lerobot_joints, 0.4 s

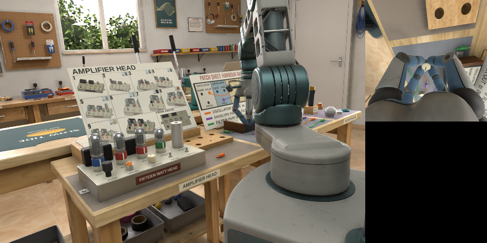R joints 54 3 14 112 0 54 13, 347 -434 73, 0 -1 -100, 33 -94 1, 17, tips 0 -18 156, 18 0 156, 0 18 157, -18 0 156. Torso joints 557. Base. Camera -31 525 306, 57 -79 -22, -82 -58 -7
{"j1.pos": 54.5, "j2.pos": 2.9, "j3.pos": 14.4, "j4.pos": 111.6, "j5.pos": 0.1, "j6.pos": 53.6, "j7.pos": 13.4, "grip.pos": 11, "thumb_x.pos": 0.0, "thumb_y.pos": -17.6, "thumb_z.pos": 156.1, "index_x.pos": 17.7, "index_y.pos": 0.0, "index_z.pos": 156.4, "middle_x.pos": 0.0, "middle_y.pos": 18.3, "middle_z.pos": 156.6, "ring_x.pos": -18.3, "ring_y.pos": 0.0, "ring_z.pos": 156.3, "t1.pos": 557.4, "forward.pos": 0.0, "left.pos": 0.0, "turn_left.pos": 0.0}

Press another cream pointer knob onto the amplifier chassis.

{"j1.pos": 52.2, "j2.pos": -1.3, "j3.pos": 3.9, "j4.pos": 119.3, "j5.pos": -0.6, "j6.pos": 56.9, "j7.pos": 3.0, "grip.pos": 1, "thumb_x.pos": 0.0, "thumb_y.pos": -8.5, "thumb_z.pos": 152.0, "index_x.pos": 1.5, "index_y.pos": 0.0, "index_z.pos": 147.9, "middle_x.pos": 0.0, "middle_y.pos": 2.8, "middle_z.pos": 148.8, "ring_x.pos": -2.2, "ring_y.pos": 0.0, "ring_z.pos": 147.9, "t1.pos": 557.3, "forward.pos": 0.0, "left.pos": 0.0, "turn_left.pos": 0.0}
